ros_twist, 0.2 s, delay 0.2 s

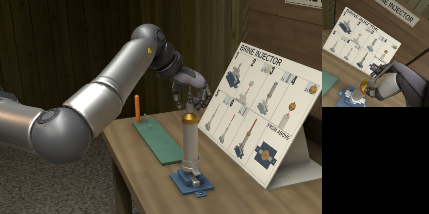R 471 -313 205, 13 26 -96, 88 -47 -1, 26, tips 12 20 104, 20 58 105, 5 59 105, -8 34 55. Base. Camera -137 -1048 541, 55 77 -34, 80 -59 -4

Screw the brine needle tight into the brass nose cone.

twist: {linear: {x: 0.003, y: -0.004, z: -0.002}, angular: {x: -0.01, y: 0.00, z: 2.02}}
gripper: {position: 0.026}
thumb: {thumb_x: 0.000, thumb_y: 0.000, thumb_z: 0.000}
index: {index_x: 0.000, index_y: 0.000, index_z: 0.000}
middle: {middle_x: 0.000, middle_y: 0.000, middle_z: 0.000}
ring: {ring_x: 0.000, ring_y: 0.000, ring_z: 0.000}
cmd_vel: {linear: {x: 0.000, y: 0.000}, angular: {z: 0.00}}
